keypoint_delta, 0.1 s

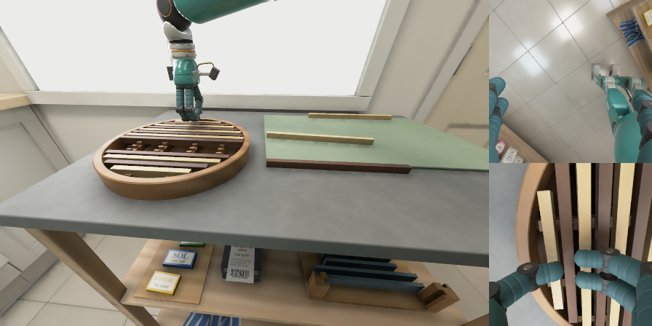R -141 146 461, 2 100 1, -10 1 -100, 10, tips 0 -15 129, 12 12 131, -12 12 130. L -433 -116 -230, 1 100 0, 69 -1 72, 126, tips 0 75 145, 12 -74 147, -12 -74 147. Base. Head -46 33. Camera 196, 0 54 84, 100 0 0

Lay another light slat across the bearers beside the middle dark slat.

R522473506501500508499500492t500498500i500505500m500505500 L500500500 B500500500 E500500
